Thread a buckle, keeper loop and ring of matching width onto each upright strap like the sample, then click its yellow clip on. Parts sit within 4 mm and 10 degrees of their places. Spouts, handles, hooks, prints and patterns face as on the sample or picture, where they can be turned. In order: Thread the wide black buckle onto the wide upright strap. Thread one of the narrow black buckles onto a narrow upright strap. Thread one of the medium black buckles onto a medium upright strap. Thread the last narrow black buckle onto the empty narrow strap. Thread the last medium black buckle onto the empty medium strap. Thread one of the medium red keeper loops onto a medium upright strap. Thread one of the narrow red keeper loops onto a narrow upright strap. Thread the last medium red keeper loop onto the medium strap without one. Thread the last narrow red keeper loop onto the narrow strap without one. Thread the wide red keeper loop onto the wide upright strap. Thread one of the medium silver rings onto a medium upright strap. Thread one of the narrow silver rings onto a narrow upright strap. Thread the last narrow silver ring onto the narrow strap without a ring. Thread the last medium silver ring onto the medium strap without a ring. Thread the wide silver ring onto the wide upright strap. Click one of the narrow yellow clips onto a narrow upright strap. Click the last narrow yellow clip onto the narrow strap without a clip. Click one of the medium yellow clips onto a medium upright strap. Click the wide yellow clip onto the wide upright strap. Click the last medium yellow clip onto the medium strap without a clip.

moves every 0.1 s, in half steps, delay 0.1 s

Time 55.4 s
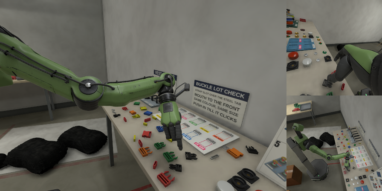C518 R535570355529594484476491403036t515512625i515582625m506543574r490541566e459530361

hold
hold
hold
hold
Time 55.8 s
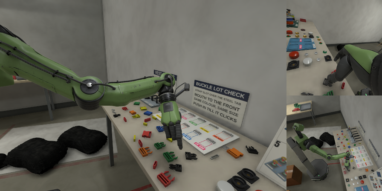C518 R535570357529594484476491403036t515512625i515582625m506543574r490541566e459530361

hold
hold
hold
R500514500t500501500i500498500
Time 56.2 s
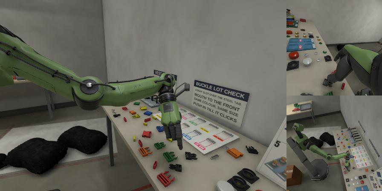C518 R535570357529594484476491403036t515512625i515582625m506543574r490541566e459530361

R501530502503500501500t500504500i500495500
R502550508508502507500
R504564512513502509500t500504500i500495500
R503574510511500503500t500504500i500496500
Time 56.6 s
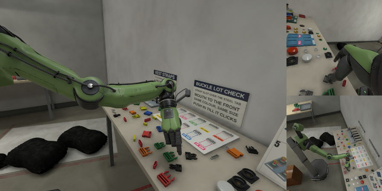C518 R535579357526596488475495403031t515515625i515577625m506543574r490541566e458531363

R500572504507498496500t500504500
R498558501503498492500t500502500i500498500
R498538501500498491500t500509499i500491499m500500498r500500499
R498518501t500503500i500497500m500501500r500499500
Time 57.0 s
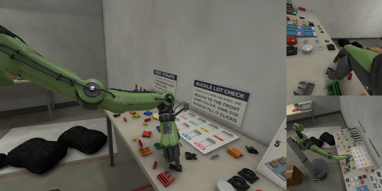C518 R535593358529596492476499403025t516518625i516574625m506543574r490541566e457534368

R500504500t499500500i499501500m500500501r500500501
Rr500500501
hold
Rt500499500
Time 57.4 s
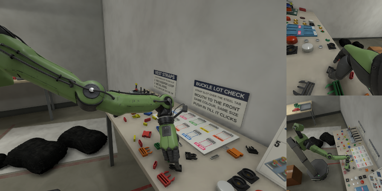C518 R535594358530595492477499403024t515520625i515573625m506543575r490540566e457535368

Ri500501500
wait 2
R498508501499500498500t500503500i500497500
R498518501499498494500t501507499i501494499m500500499r500500499
R498524501499498494500t500503500i500497500r500500499
R498524501500498496500t500507499i500494499
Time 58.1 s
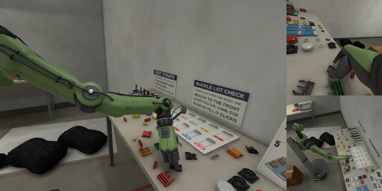C518 R535597358533594492477500403018t515524624i515570625m506543574r490540566e456536367

R498520501500498496500t500498500i500502500r500500501
R500516500501498497500t500498500i500501500m500500501r500500501
R500508500
R500502500
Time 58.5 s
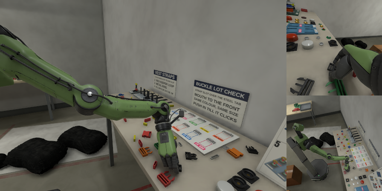C518 R535601358535593493479501402018t515524624i516571625m506543574r490540566e455539367

hold
Rt500502500i500498500
Rt500508499i500493499m500500498r500500498
Rt501515497i502486497m500500497r500500497
Rt502522494i503480494m500500497
Rt501516496i502485496m500500497r500500497
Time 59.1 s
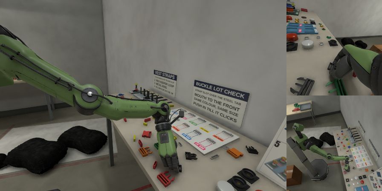C518 R535601358535593493479501402011t516529623i516566624m506543572r490540564e455538367

Rt500509498i500491498m500500497r500500497
Rt500506499i500494499m500500497
Rm500500497r500500497
R500498500i501493498m500500497
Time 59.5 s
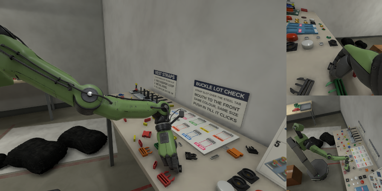C518 R535601358535593493479501402010t516529624i516566625m506543569r490540561e455538367

R500486500497500499500t500508498i501491498m500500497r500501497
R500470500496500500500
R501450502495500503500m500500497r500501498
R501430506493500504500
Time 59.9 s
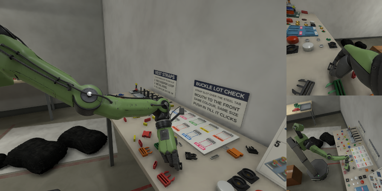C518 R535596358535593491479498402010t515529624i516566625m506543565r490541558e455538366

R502412513493498504500m500501498r500501498
R503404519495494503500t501510498i501490498
R505416531499488503500t501512497i501488497m500502499r500501499
R507438539502482504500t502514496i502486496
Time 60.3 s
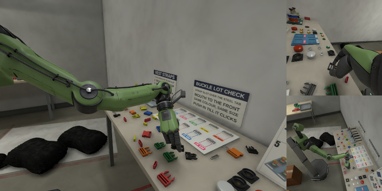C518 R536577362533594488482494402011t515529624i516566625m506544563r490542556e457535363

R506464538504482503500t501512497i501488497r500501500
R504484529503486501500t501508498i501492498
R502496517
hold
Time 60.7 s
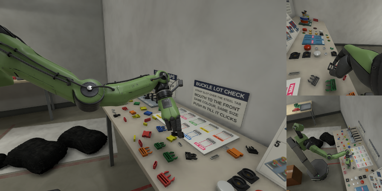C518 R537570369532594494494496400011t516529624i515566625m506545562r490543556e457533363

hold
hold
B503500504
B510500514
B519500526
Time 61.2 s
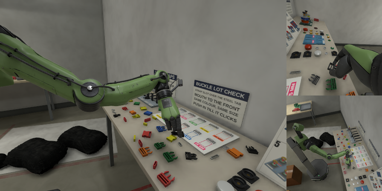C518 R537570371533594495495496400011t516529624i515566625m506545562r490543556e458533364

R500502509 B529501536
R500502509 B537501545
R498500505 B543501553
B547502561
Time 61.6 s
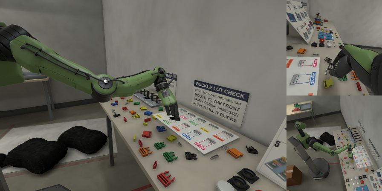C518 R541570408533594499508496400011t516529624i515566625m506545562r490543556e463533391

B548502566
R498500505 B547502566
R498498501500498500500 B545501562
B540501556
